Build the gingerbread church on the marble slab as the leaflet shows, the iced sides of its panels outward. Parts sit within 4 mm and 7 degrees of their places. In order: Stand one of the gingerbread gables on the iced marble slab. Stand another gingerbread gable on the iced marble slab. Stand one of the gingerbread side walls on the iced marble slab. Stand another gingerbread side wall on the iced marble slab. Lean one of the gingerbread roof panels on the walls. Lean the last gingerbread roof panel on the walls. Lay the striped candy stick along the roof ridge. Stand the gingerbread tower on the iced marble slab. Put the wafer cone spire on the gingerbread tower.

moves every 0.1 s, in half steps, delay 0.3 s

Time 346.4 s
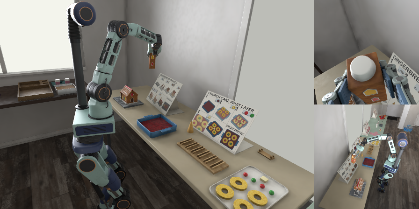C522 R491556679484547587598500519049e453506549

R424524576500490500500
R421528572500490500500
R419532568498490499500
R420536564498490499500
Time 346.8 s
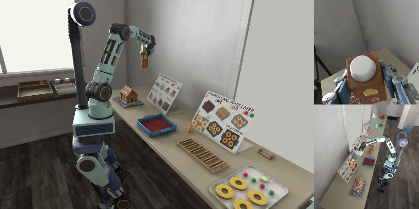C522 R475560696477546586597500526049e454511560

R418540560497490498500
R418548553494490498500
R419556547494490498500
R424566537495490497500
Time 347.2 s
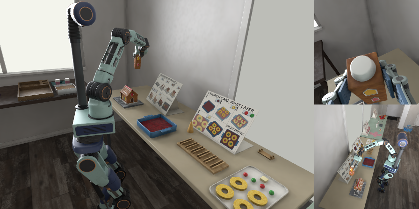C522 R457567711470548582594500534049e451518572

R429576529495490497500
R438586520492490497500
R449594514491490496500
R460602509491490496500
